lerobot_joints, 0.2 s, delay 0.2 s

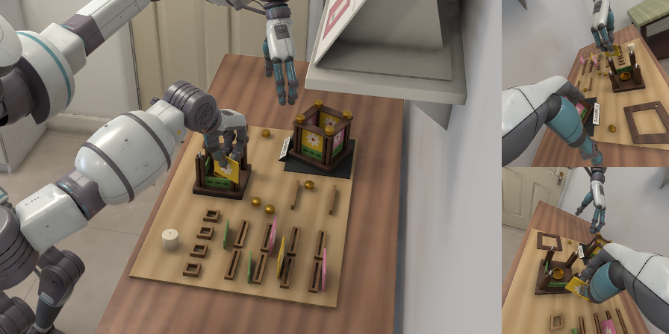R joints 134 21 -79 95 102 -64 -4, 692 188 157, 0 5 -100, 19 98 4, 0, tips 21 49 153, 33 68 154, 8 68 154. L joints 24 102 25 98 124 -68 -33, 653 514 167, 0 -2 -100, -72 70 -1, 119, tips 21 14 152, 30 -130 154, 6 -130 154. Torso joints 286. Base. Camera 1351 -858 1114, -39 68 -62, 87 49 0
{"right_j1.pos": 134.0, "right_j2.pos": 20.5, "right_j3.pos": -78.6, "right_j4.pos": 94.5, "right_j5.pos": 101.8, "right_j6.pos": -64.0, "right_j7.pos": -3.7, "right_grip.pos": 0, "right_thumb_x.pos": 21.3, "right_thumb_y.pos": 49.0, "right_thumb_z.pos": 152.6, "right_index_x.pos": 32.8, "right_index_y.pos": 68.2, "right_index_z.pos": 154.2, "right_middle_x.pos": 8.4, "right_middle_y.pos": 68.4, "right_middle_z.pos": 153.8, "left_j1.pos": 23.8, "left_j2.pos": 102.5, "left_j3.pos": 24.5, "left_j4.pos": 97.6, "left_j5.pos": 124.5, "left_j6.pos": -68.4, "left_j7.pos": -33.2, "left_grip.pos": 100, "left_thumb_x.pos": 21.4, "left_thumb_y.pos": 13.5, "left_thumb_z.pos": 151.9, "left_index_x.pos": 29.9, "left_index_y.pos": -129.6, "left_index_z.pos": 153.6, "left_middle_x.pos": 5.8, "left_middle_y.pos": -130.1, "left_middle_z.pos": 154.5, "t1.pos": 286.1, "forward.pos": 0.0, "left.pos": 0.0, "turn_left.pos": 0.0}

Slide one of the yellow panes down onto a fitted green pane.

{"right_j1.pos": 131.7, "right_j2.pos": 15.9, "right_j3.pos": -73.6, "right_j4.pos": 89.7, "right_j5.pos": 110.5, "right_j6.pos": -70.8, "right_j7.pos": -20.9, "right_grip.pos": 0, "right_thumb_x.pos": 22.3, "right_thumb_y.pos": 64.0, "right_thumb_z.pos": 147.6, "right_index_x.pos": 31.5, "right_index_y.pos": 60.6, "right_index_z.pos": 151.4, "right_middle_x.pos": 8.3, "right_middle_y.pos": 61.9, "right_middle_z.pos": 150.9, "left_j1.pos": 23.7, "left_j2.pos": 102.4, "left_j3.pos": 24.5, "left_j4.pos": 97.7, "left_j5.pos": 124.4, "left_j6.pos": -68.3, "left_j7.pos": -33.2, "left_grip.pos": 100, "left_thumb_x.pos": 21.4, "left_thumb_y.pos": 13.5, "left_thumb_z.pos": 151.9, "left_index_x.pos": 29.9, "left_index_y.pos": -129.6, "left_index_z.pos": 153.6, "left_middle_x.pos": 5.7, "left_middle_y.pos": -130.1, "left_middle_z.pos": 154.5, "t1.pos": 287.2, "forward.pos": -0.1, "left.pos": 0.1, "turn_left.pos": 0.0}
